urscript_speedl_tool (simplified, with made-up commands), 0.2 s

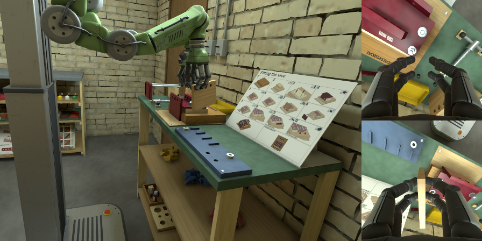R 78 120 905, 11 99 5, -71 4 70, 8, tips 18 -12 146, 18 12 146, -18 11 146, -18 -12 146. L 49 154 1185, 0 100 0, -78 0 63, 27, tips 18 22 146, 18 -21 147, -18 -22 147, -18 22 147. Base. Camera 1153, 2 29 96, 100 -8 0

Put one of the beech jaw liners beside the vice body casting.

right: speedl(in_tool([0.078, 0.093, -0.100, 0.10, -0.27, -1.27]), a=5)
right: rq_move(255)
right: set_thumb([0.000, 0.000, 0.000])
right: set_index([0.000, 0.000, 0.000])
right: set_middle([0.000, 0.000, 0.000])
right: set_ring([0.000, 0.000, 0.000])
left: speedl(in_tool([0.001, 0.001, -0.001, 0.00, 0.00, 0.00]), a=5)
left: rq_move(199)
left: set_thumb([0.000, 0.000, 0.000])
left: set_index([0.000, 0.000, 0.000])
left: set_middle([0.000, 0.000, 0.000])
left: set_ring([0.000, 0.000, 0.000])
set_base([0.000, 0.000, 0.00])
